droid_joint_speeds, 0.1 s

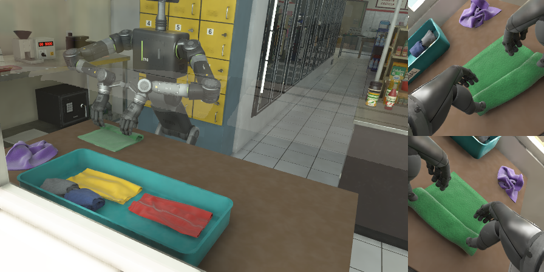R joints 70 28 -92 107 46 -73 80, 418 -18 864, -23 8 -97, 97 15 -21, 54, tips 15 12 125, 21 81 125, 4 81 126, -13 82 122, -27 83 109. L joints 56 46 -74 114 46 -73 62, 420 133 864, -22 -9 -97, -97 13 21, 54, tips 15 -12 125, 21 -81 126, 4 -81 125, -13 -81 121, -28 -84 109. Torso joints 333. Base. Camera 1587 1092 1463, -83 -40 -38, -46 88 9

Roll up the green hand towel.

[-0.02, 0.06, -0.08, 0.44, -0.60, -0.22, 0.38, 0.44, 0.000, 0.000, 0.000, 0.000, 0.000, 0.000, 0.000, 0.000, 0.000, 0.000, 0.000, 0.000, 0.000, 0.000, 0.000, 0.03, 0.20, -0.23, 0.49, -0.66, 0.09, 0.47, 0.44, 0.000, 0.000, 0.000, 0.000, 0.000, 0.000, 0.000, 0.000, 0.000, 0.000, 0.000, 0.000, 0.000, 0.000, 0.000, -0.001, 0.000, 0.000, 0.00]
